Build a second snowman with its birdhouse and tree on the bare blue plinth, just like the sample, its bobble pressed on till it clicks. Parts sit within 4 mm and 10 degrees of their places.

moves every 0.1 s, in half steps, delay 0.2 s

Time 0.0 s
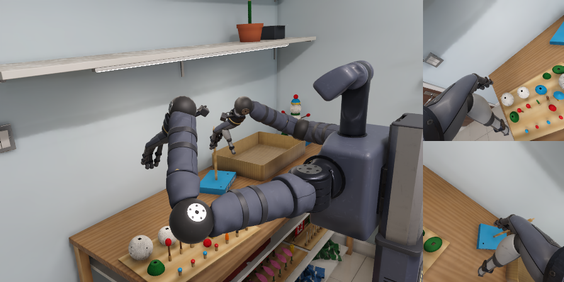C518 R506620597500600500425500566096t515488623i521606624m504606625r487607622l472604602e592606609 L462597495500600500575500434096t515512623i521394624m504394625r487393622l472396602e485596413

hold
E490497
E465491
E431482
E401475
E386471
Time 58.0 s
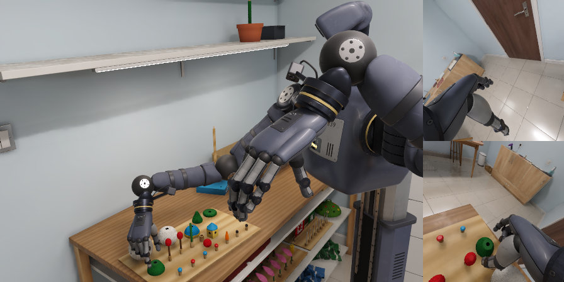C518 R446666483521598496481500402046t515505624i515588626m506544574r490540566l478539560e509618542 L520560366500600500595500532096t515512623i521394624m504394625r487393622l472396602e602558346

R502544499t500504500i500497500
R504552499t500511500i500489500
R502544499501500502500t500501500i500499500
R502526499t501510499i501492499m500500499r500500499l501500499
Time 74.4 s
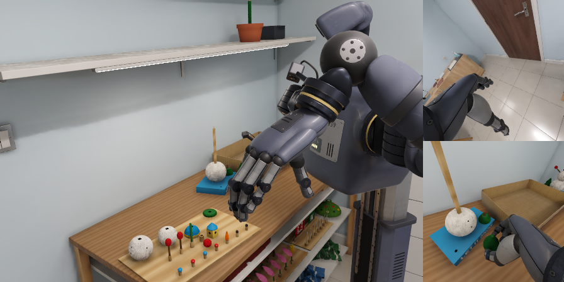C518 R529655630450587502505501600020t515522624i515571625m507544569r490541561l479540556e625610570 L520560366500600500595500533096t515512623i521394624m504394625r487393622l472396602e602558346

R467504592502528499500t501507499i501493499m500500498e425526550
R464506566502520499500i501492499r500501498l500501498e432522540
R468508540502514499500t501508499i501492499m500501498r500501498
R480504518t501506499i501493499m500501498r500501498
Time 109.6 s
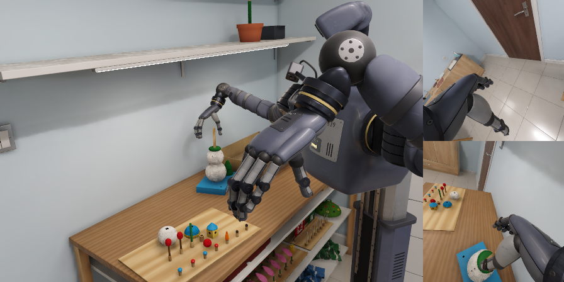C518 R492612632509596472406499465084t515498624i521596626m504598625r488600622l472598606e569590612 L520560366500600500595500532096t515512623i521394624m504394625r487393622l472396602e602558346

R468510399502522506500
R468528401502520506500t500499500
R469540403501520504500
R470544405501522504500e516518489
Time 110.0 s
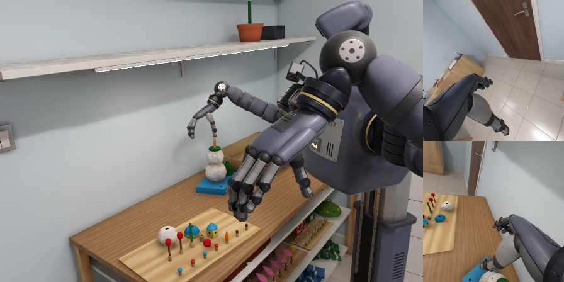C518 R485609611502596474402497480083t515498625i521596626m504596625r488597622l473597606e576596609 L520560366500600500595500533096t515512623i521394624m504394625r487393622l472396602e602558346

R470546405501522504500
R470548407501520504500
R468548407502520506500
R468548405502520506500
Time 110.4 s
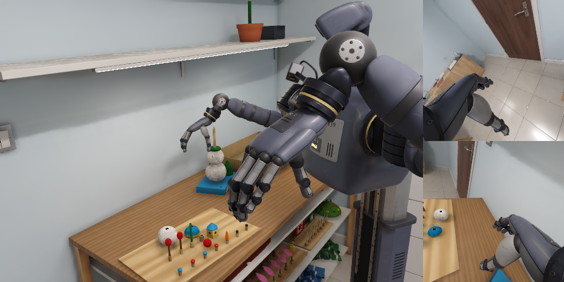C518 R478618590496597475400494495084t515498625i521596626m504596625r488597622l473597606e579600607 L520560366500600500595500533096t515512623i521394624m504394625r487393622l472396602e602558346

R470546405501520504500
R470546405501522504500
R468548407504522505500
R468548407504522505500
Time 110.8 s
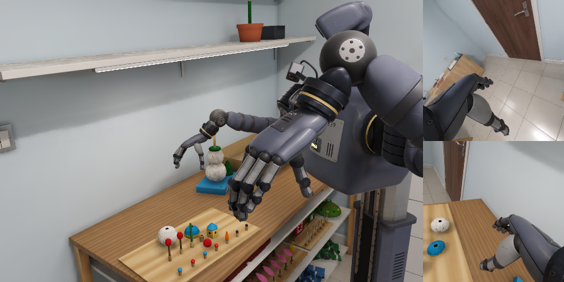C518 R471629569490597478401492510084t515498625i521596626m504596625r488597622l473597606e574604605 L520560366500600500595500533096t515512623i521394624m504394625r487393622l472396602e602558346

R470548407501520504500
R470550407501520504500e440570432
R470552407501520504500e445580414
R470552407503520503500
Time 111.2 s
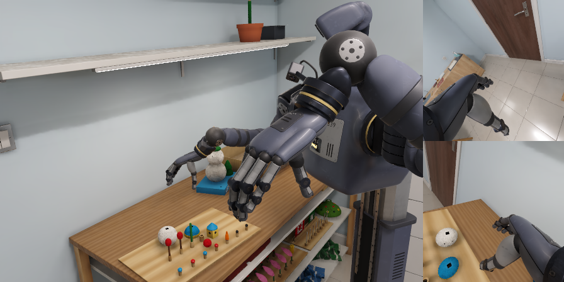C518 R464639549483597482404488525084t515498625i521596626m504596625r488597622l473597606e560612599 L520560366500600500595500533096t515512623i521394624m504394625r487393622l472396602e602558346

R470552407503520503500
R471550410502520506500
R479548431501514504500
R486542456502508501500
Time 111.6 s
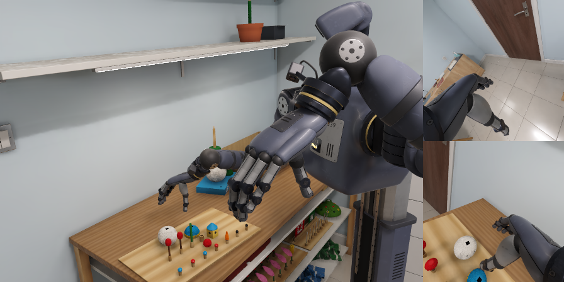C518 R457650530478597486409485539084t515498625i521596626m504596625r488597622l473597606e549628579 L520560366500600500595500533096t515512623i521394624m504394625r487393622l472396602e602558346

R493524481501504502500
R499508496
hold
hold
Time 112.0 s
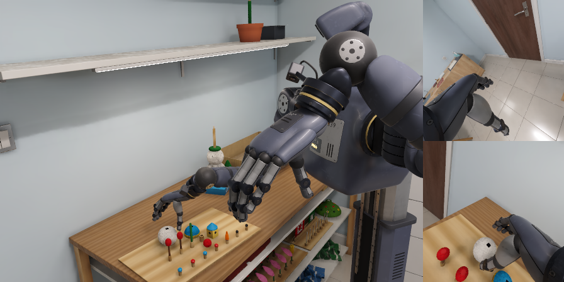C518 R453658519475596489413483546084t515498625i521596626m504596625r488597622l473597606e546634566 L520560366500600500595500532096t515512623i521394624m504394625r487393622l472396602e602558346

hold
hold
hold
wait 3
R501502502
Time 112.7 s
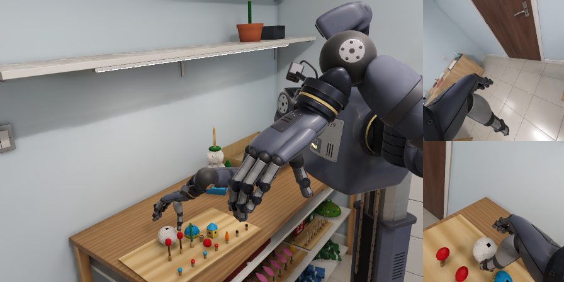C518 R453658519475596489413483546084t515498625i521596626m504596625r488597622l473597606e546634566 L520560366500600500595500533096t515512623i521394624m504394625r487393622l472396602e602558346

hold
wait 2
R498516501
R498534499
R498544499
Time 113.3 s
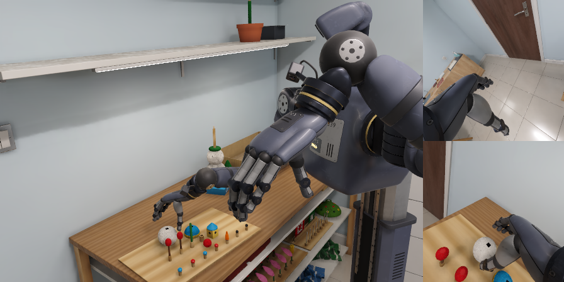C518 R454659519475596489413483546084t515498625i521596626m504596625r488597622l473597606e546634566 L520560366500600500595500533096t515512623i521394624m504394625r487393622l472396602e602558346

R498542499t500503500i500497500m500496500r500497500e503502497
R498538499t500504500m500495500r500496500e501500498
R496532499t500504500i500497500m500495500r500496500
R499520498t500504500i500497500m500495500r500496500
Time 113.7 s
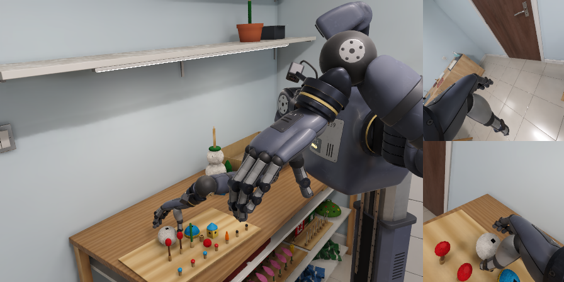C518 R453667519475596489413483546082t515498625i521595626m504595625r488596622l473597606e548635566 L520560366500600500595500533096t515512623i521394624m504394625r487393622l472396602e602558346

Rt500504500i500497500m500495500r500496500
Rt500504500i500497500m500495500r500496500
Rt500504500i500497500m500495500r500496500l500503499
Rt500504500i500497500m500495500r500496500
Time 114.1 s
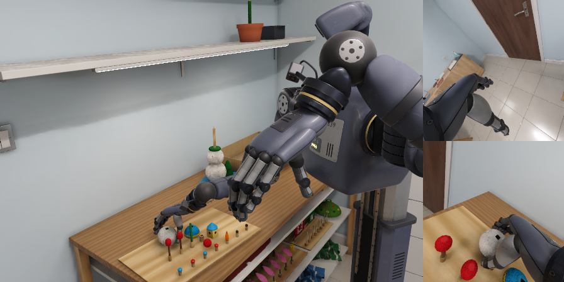C518 R452671519475596489413483546071t515504625i521591626m504588625r488590622l473597606e549635565 L520560366500600500595500532096t515512623i521394624m504394625r487393622l472396602e602558346

Rt500504500i500497500m500495500r499495500
Rt500499500i500497500m500501500r499496500
Ri500497500m500501500r500495500
R501496504502502499500i500496500r500495500
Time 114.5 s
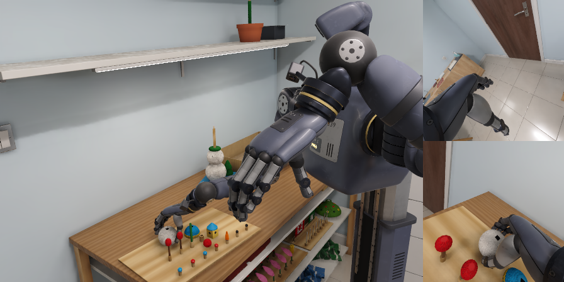C518 R452671519475596489413483546064t515507625i521587626m504584625r488585622l473599605e549636565 L520560366500600500595500532096t515512623i521394624m504394625r487393622l472396602e602558346

R505474517502504499500r500495500
R511450532500508500500i500496500r500495500
R521436552500512500500i500496500r500495500
R529434567499516498500i500496500r500495500
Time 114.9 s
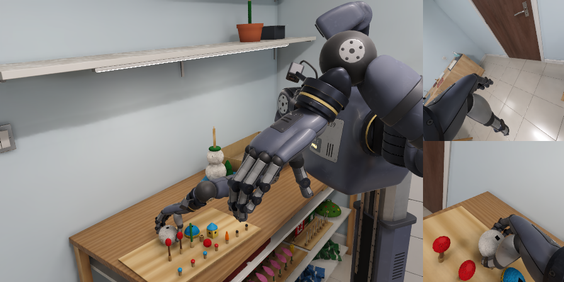C518 R453669520475596490414483547064t515506625i521583626m504585625r487579622l473599605e549635566 L520560366500600500595500533096t515512623i521394624m504394625r487393622l472396602e602558346

R531434574500518500500t500503500i500499500m500499500r500502500l500499500e517480545
R531434574500518500500t500512500i500496500m500497500
R530436577500518500500t501520499i500492499m500495499l500498501
R530440579499518498500t501520498i500490498m500495499l499498501
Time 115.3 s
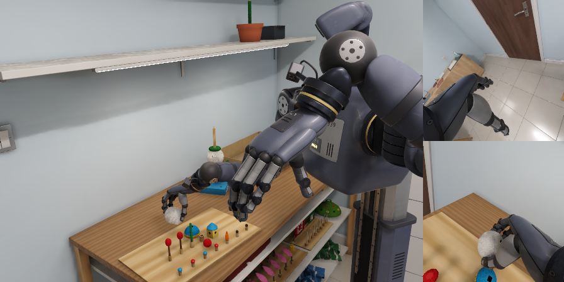C518 R458655533474596492419483556062t515505625i521580626m504585625r488574622l473598606e552632573 L520560366500600500595500532096t515512623i521394624m504394625r487393622l472396602e602558346

R533442582499518498500t501520498i499487498m500493499r500499500l499498501
R533444582502518499500i499486498r500498500l500499500e524474543
R534446584502518499500m500492499l500499500
R532448587500518500500r500497499l500498501
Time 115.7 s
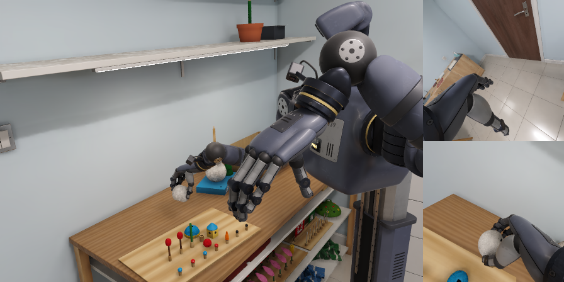C518 R465642550474596495427484567058t515509625i521581625m504584625r487578622l472594608e557628582 L520560366500600500595500532096t515512623i521394624m504394625r487393622l472396602e602558346

R532450587500518500500
R534450584502518499500
R534450584502518499500
R534450586502518499500e526484518
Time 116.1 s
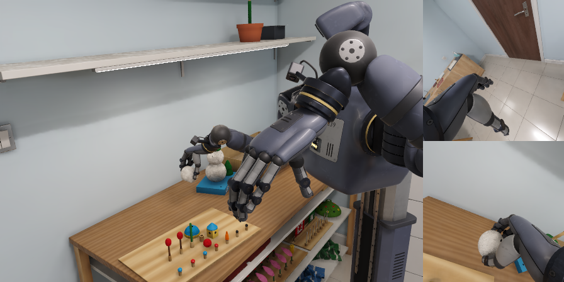C518 R472630569473596499437483576058t515509625i521581625m503583625r487576621l472590609e564623589 L520560366500600500595500532096t515512623i521394624m504394625r487393622l472396602e602558346

R534452586500518500500e521484517
R532450587500518500500e516486514
R532450587502518499500
R534450584502518499500
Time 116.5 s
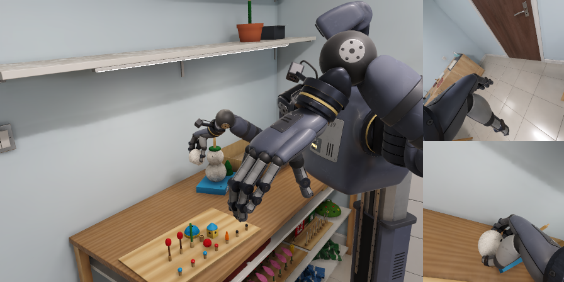C518 R480619588473596502447483583058t515509625i521581625m503583625r487576621l472591609e569620593 L520560366500600500595500533096t515512623i521394624m504394625r487393622l472396602e602558346

R534452584500518500500
R534452586500518500500
R535454588502518499500
R535456588501518498500e501478520
